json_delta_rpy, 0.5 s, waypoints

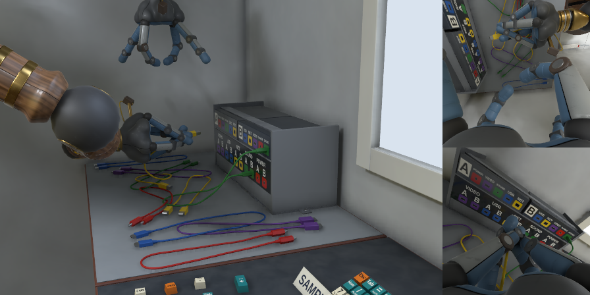R 718 151 955, 100 9 -2, 8 -97 -22, 0, tips 0 11 173, -11 22 171, -18 -11 166, 10 -18 166. L 671 218 1137, 0 0 -100, -76 -65 0, 23, tips 0 21 163, 146 0 157, 0 -21 162, -146 0 158. Base. Camera 460 -1056 1209, 27 93 -23, 96 -29 -3

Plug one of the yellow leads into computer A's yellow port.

{"right": {"position": {"x": -90.5, "y": -45.6, "z": -22.7}, "rotation": {"roll": 6.6, "pitch": 22.8, "yaw": 18.3}, "thumb": {"thumb_x": 0.0, "thumb_y": 7.9, "thumb_z": -5.0}, "index": {"index_x": -16.6, "index_y": -21.9, "index_z": -10.8}, "middle": {"middle_x": 17.7, "middle_y": -7.9, "middle_z": -5.0}, "ring": {"ring_x": 7.3, "ring_y": 18.5, "ring_z": -4.3}}, "left": {"position": {"x": -27.0, "y": 80.7, "z": -12.9}, "thumb": {"thumb_x": 0.0, "thumb_y": 0.1, "thumb_z": 0.0}, "index": {"index_x": 0.1, "index_y": 0.0, "index_z": -0.1}, "middle": {"middle_x": 0.1, "middle_y": -0.3, "middle_z": 0.2}, "ring": {"ring_x": -0.4, "ring_y": 0.0, "ring_z": 0.2}}}
